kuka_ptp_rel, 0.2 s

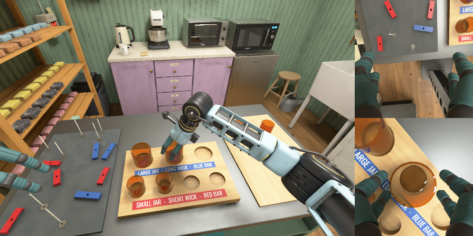R joints 65 20 -61 87 -117 85 -89, 548 -9 89, 20 29 -93, 82 -57 0, 76, tips 18 -47 131, 19 46 131, -19 46 131, -19 -46 131. L joints 152 92 -114 136 -72 109 -43, 322 321 266, 21 0 -98, 0 -100 0, 112, tips 19 66 131, 19 -66 131, -19 -66 131, -19 66 131. Torso joints 715. Base. Camera 139 -2 548, 78 -3 -62, -4 -100 0

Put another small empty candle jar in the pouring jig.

R: PTP_REL {A1 3.39, A2 0.05, A3 1.67, A4 -0.11, A5 2.09, A6 3.46, A7 1.48}
R: GRIP(75.7)
